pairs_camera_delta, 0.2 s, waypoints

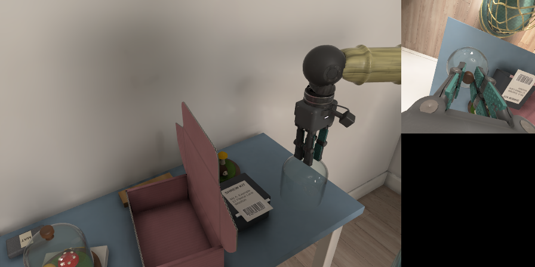R 271 49 802, 4 83 55, -83 34 -44, 21. Base. Camera 654, -5 -83 -56

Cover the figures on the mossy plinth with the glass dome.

position x=-2 y=-19 z=-12 rotation rx=-0.4 ry=-0.1 rz=-0.4 grip=-7 | base forward=+0 left=+0 turn_left=+0.0
